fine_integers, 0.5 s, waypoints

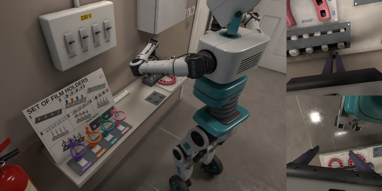R 290 -200 222, 0 0 -100, 0 100 0, 128. L 566 148 42, 24 8 -97, -32 95 0, 12. Base. Camera -410 842 795, 63 -45 -63, -57 -82 2
28956,-20021,22231,9,-31412,-11,12800,56627,14832,4226,-4663,28501,571,1185,0,0,0

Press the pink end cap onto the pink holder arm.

28936,-20044,22286,14,-31418,-7,12800,54136,14504,8532,-4227,25933,1178,0,-1,4,2
